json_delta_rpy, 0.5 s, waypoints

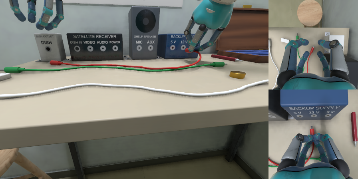R 557 -206 46, 56 4 -83, -53 -75 -39, 0, tips 0 -5 120, 5 0 121, 0 8 123, -10 0 123. L 532 222 110, -4 45 -89, 64 70 32, 38, tips 0 26 123, 26 0 123, 0 -26 123, -26 0 123. Base. Head -3 23. Camera 174 -5 72, 92 -5 -39, -5 -100 0

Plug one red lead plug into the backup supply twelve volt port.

{"right": {"position": {"x": 10.0, "y": -1.6, "z": 3.9}, "rotation": {"roll": 0.0, "pitch": -1.1, "yaw": -4.0}, "thumb": {"thumb_x": 0.0, "thumb_y": 15.8, "thumb_z": -11.8}, "index": {"index_x": -24.9, "index_y": 0.0, "index_z": -20.0}, "middle": {"middle_x": 0.0, "middle_y": -29.0, "middle_z": -24.0}, "ring": {"ring_x": 29.0, "ring_y": 0.0, "ring_z": -23.0}}, "left": {"thumb": {"thumb_x": 0.0, "thumb_y": -0.3, "thumb_z": -0.3}, "index": {"index_x": 0.1, "index_y": 0.0, "index_z": 0.2}, "middle": {"middle_x": 0.0, "middle_y": -0.5, "middle_z": 0.5}, "ring": {"ring_x": -0.5, "ring_y": 0.0, "ring_z": 0.5}}, "base": {"forward": -1.0, "left": 0.0, "turn_left": 0.0}}
